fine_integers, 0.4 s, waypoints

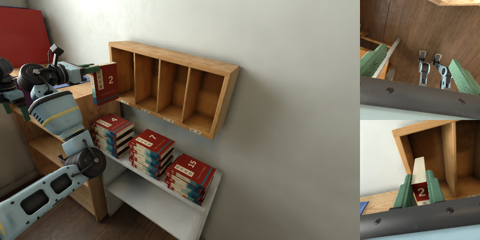R 657 -78 468, 99 -15 -1, -15 -99 0, 23. L 505 249 222, 0 0 -100, 0 -100 0, 110. Base. Camera 128 -628 685, 82 25 -52, 36 -93 12
65749,-7788,46777,21486,-1665,21368,2317,50518,24869,22196,-31413,-3,6,11000,0,0,0

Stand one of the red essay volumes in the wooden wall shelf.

70347,-8300,46408,21444,-1550,21498,24,50495,24864,22202,-31417,-4,-2,11000,5,-5,1
